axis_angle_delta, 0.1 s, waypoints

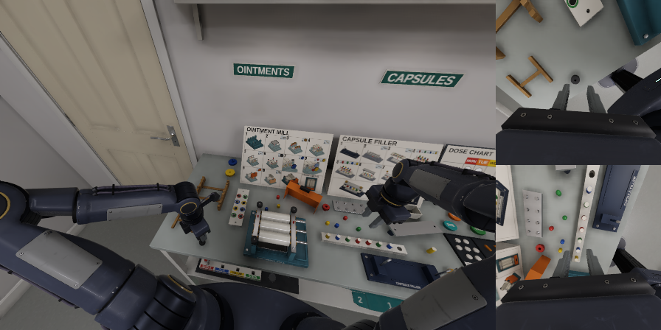R 412 -339 174, 0 0 -100, -97 -26 0, 31. L 295 235 93, 0 0 -100, -65 -76 0, 34. Base. Camera 53 15 707, 71 13 -69, 18 -98 0

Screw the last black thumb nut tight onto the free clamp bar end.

right position: 0.0 0.0 0.0; rotation: 0.56 0.46 -0.69 0.2
left position: 0.0 1.3 -4.9; rotation: 0.00 0.01 1.00 9.6
base: 0.0 0.0 0.0
